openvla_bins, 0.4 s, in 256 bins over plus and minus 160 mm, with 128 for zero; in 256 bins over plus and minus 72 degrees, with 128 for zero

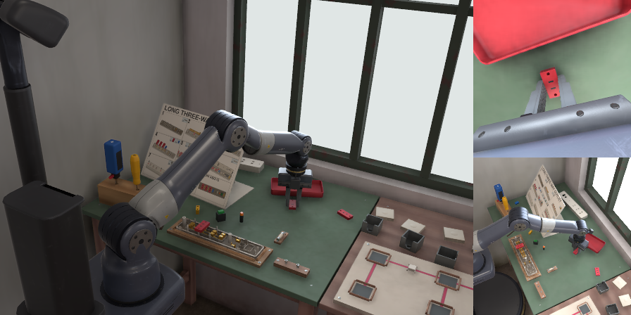R 192 154 1639, -3 90 44, 99 7 -8, 23. Base. Camera 882, 3 -89 -45

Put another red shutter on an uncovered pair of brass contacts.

108 115 104 128 131 130 44 128 128 128
